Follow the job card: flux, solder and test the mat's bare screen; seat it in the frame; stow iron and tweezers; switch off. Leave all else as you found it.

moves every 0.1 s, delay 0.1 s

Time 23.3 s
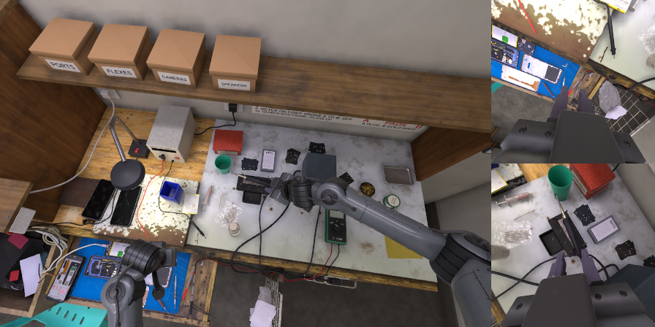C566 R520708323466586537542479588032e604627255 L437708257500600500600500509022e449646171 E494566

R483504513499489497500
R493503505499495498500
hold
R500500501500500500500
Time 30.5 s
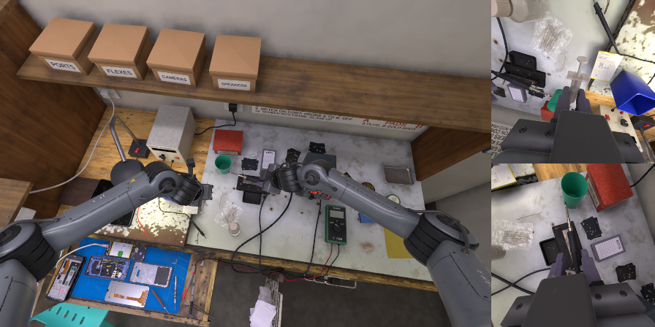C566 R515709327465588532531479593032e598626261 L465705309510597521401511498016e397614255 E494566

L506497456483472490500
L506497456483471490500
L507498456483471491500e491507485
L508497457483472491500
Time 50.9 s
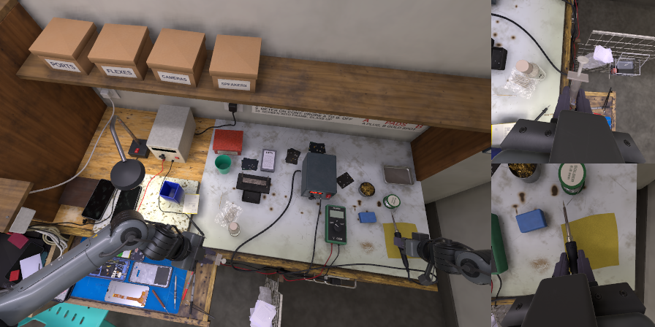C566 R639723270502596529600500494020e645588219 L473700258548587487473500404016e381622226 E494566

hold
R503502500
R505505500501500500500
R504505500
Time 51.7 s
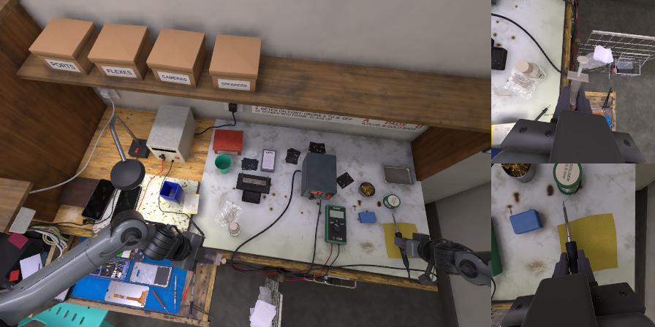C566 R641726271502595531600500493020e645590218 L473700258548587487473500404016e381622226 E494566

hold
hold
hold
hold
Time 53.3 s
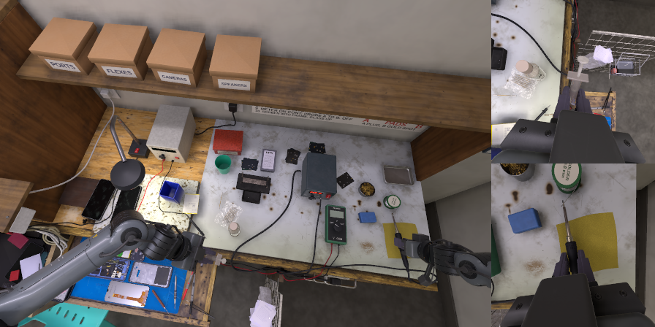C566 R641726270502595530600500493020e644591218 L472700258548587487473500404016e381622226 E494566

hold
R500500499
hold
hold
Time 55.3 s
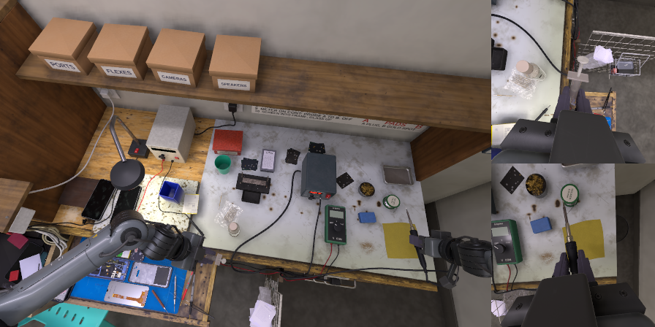C566 R641703270502595530600500493020e647566222 L473700258548587487473500404016e381622226 E494566

hold
R500499500
hold
hold
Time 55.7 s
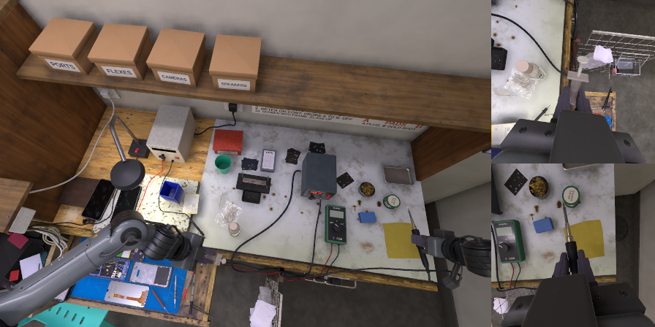C566 R641702270502595530600500493020e647564222 L472700258548587487473500404016e381622226 E494566

B498504499
B493513498
B488523497
B483532496
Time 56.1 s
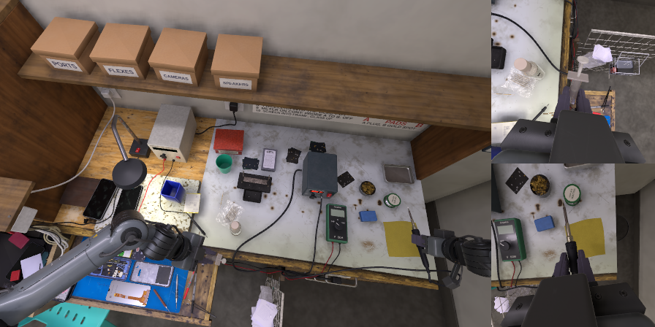C566 R637699273502595530600500495020e644562225 L469698258548587487475500403016e378620224 E494566

R499501499 B478540495
B474546494
B472552493
B471555493
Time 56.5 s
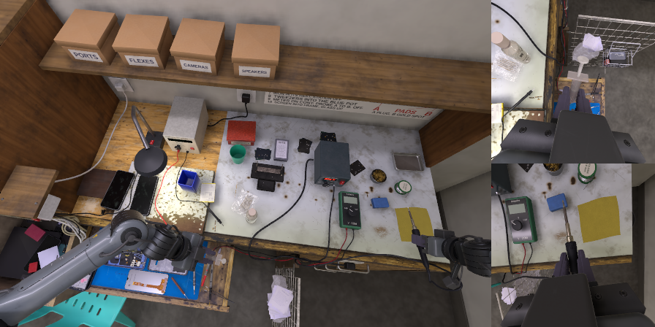C566 R634699266502595530600500494020e641562218 L466698253548587487474500404016e374620220 E494566

B470556493
B470556492
B471554492
B473549493
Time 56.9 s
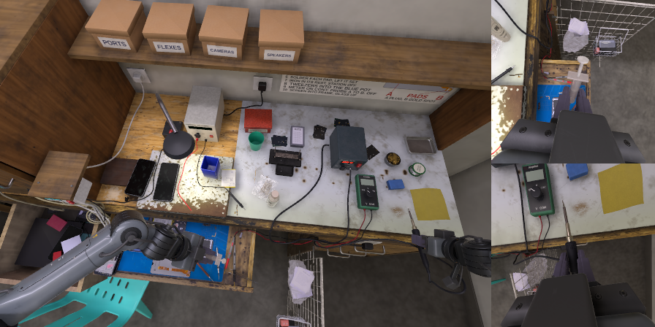C566 R637704269501595530600500495020e644567221 L468702254548587487475500403016e378624220 E494566

B476544495
B480537495
B485528496
B490518498
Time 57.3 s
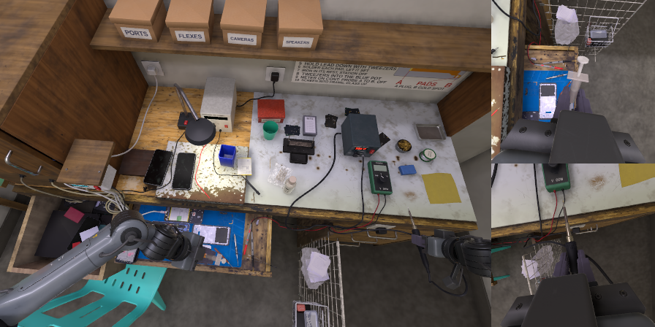C566 R637703269502595530600500494020e644565222 L468700256548587487474500403016e378622223 E494566

B495508499
hold
hold
hold
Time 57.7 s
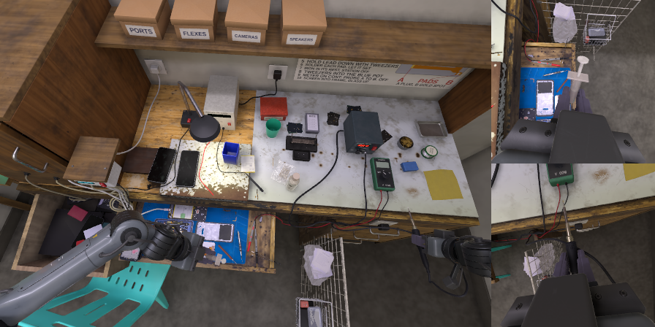C566 R641703272502595530600500495020e647565225 L472701258548587487475500403016e381623223 E494566

hold
hold
hold
R493500499500494500500 L500511500
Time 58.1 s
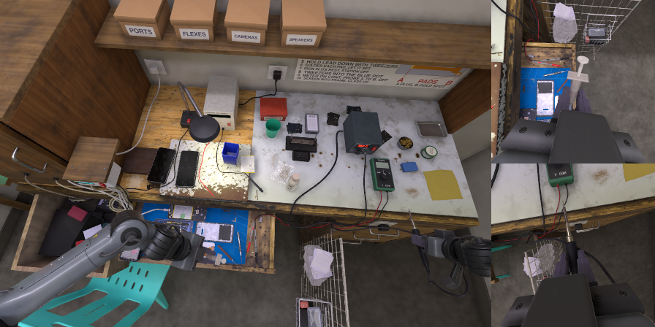C566 R640703272502595530600500495020e647566224 L472701257548587487475500403016e381623223 E494566

R484500497500488500500 L500524499
R473500494500480500500 L500538498
R463499493500473501500 L499549499
R458499493500469501500 L499553499
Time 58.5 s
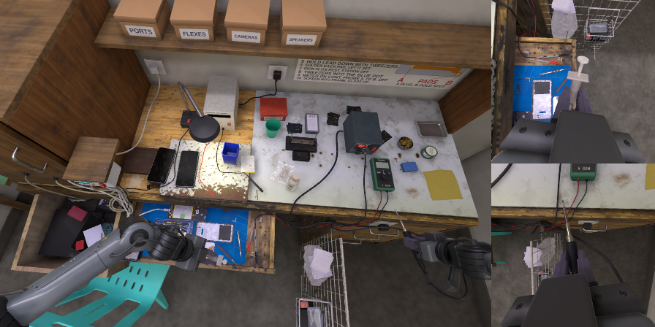C566 R629703270492595529597500524020e647566224 L472717257548587487475500403016e386628222 E494566

R456500492500467501500 L499553499
R456500490501466501500 L499549499
R456500490501466501500 L500543499500499500500
R457500490500467501500 L500533500
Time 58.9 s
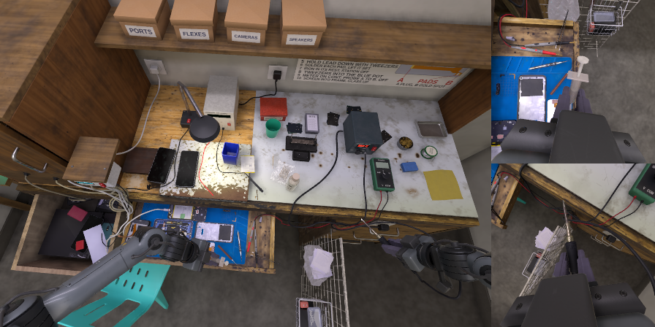C566 R609703265478595522572500569020e647569224 L472739256549586487475500403016e395635222 E494566

R457500491500467500500 L499523500
R456500491500466500500 L499511500
R457501490500466501500 L499503500
R458501490500467501500
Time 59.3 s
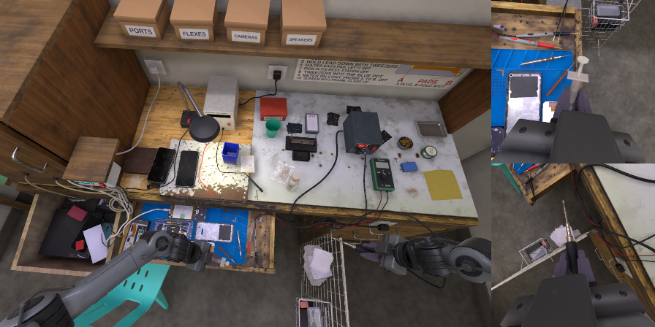C566 R590703261469595509528501596020e647578223 L471745256548587487475500403016e398637223 E494566

R459502491500467500500
R459503491500466500500
R457503492501467501500
R448505492505470506500
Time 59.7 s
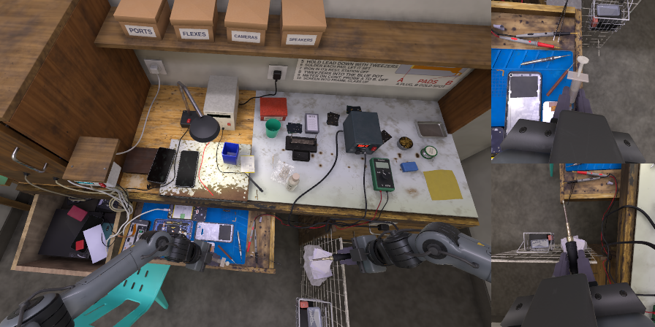C566 R571704257468594493478500597020e642596224 L471745256548587487475500403016e398637223 E494566

R439507492509473511500
R435509492511475514500
R434509494511475515500
R435510495511475515500
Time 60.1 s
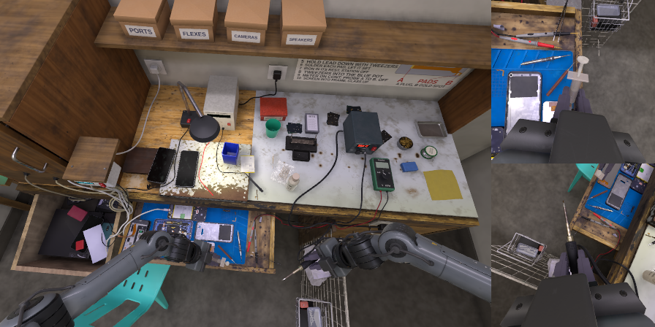C566 R543708254453588491443478579020e633614226 L471745256548587487475500403016e398637223 E494566

R435511495511475514500
R435512493511475514500
R435511493511475515500
R437511494511476515500
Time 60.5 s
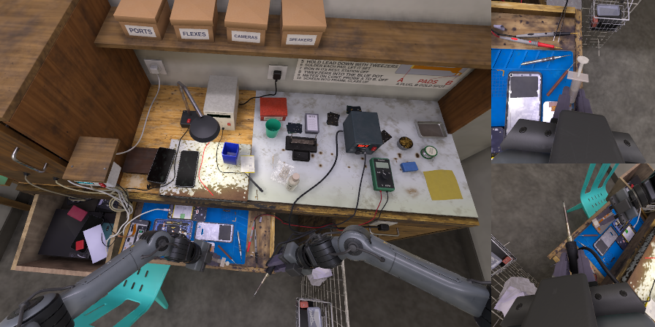C566 R514713251439578483426452547020e617630230 L471745256548587487475500403016e398637223 E494566

R439513495511477514500
R448518497508483510500
R460521501505490506500
R473519502502495503500
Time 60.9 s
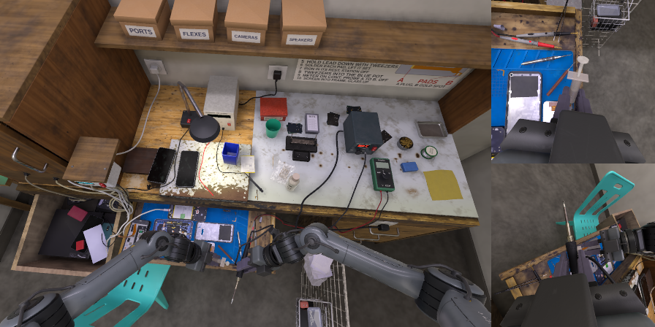C566 R491721250433570475426436520020e598641237 L471745256548587487475500403016e398637223 E494566

R483516503
R493509502
hold
hold
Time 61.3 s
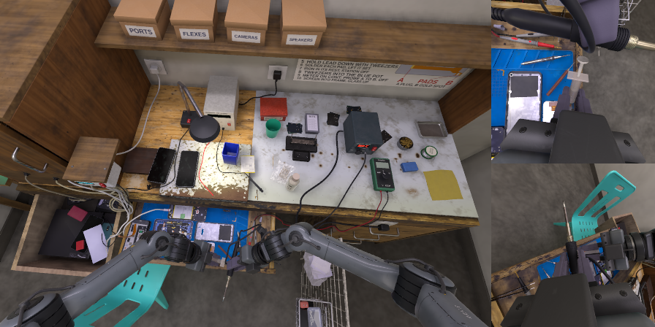C566 R487725251433570475426436519020e593643238 L471745256548587487475500403016e398637223 E494566

R500500500
hold
hold
hold
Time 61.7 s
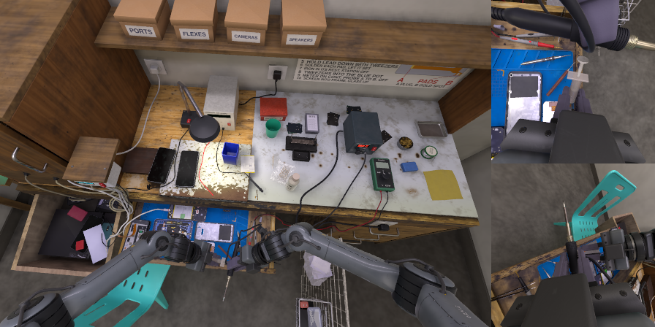C566 R487725251433570475426436519020e593643238 L471745256548587487475500403016e398637223 E494566

R499501500 L500501500
R497508501 L500505500
R494515501 L500508500
R493515501 L500508500501500500500
